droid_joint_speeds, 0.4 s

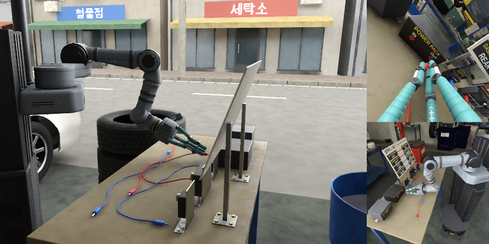R joints -59 75 86 112 48 -100 126, 602 -84 48, 75 -52 -42, 34 -23 91, 14. Torso joints 860. Base. Camera 154 -1252 461, 29 93 -23, 95 -30 1

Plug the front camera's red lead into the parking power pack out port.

[0.16, -0.10, -0.02, -0.11, -0.10, 0.14, -0.12, 1.00, 0.000, 0.000, 0.000, 0.000]
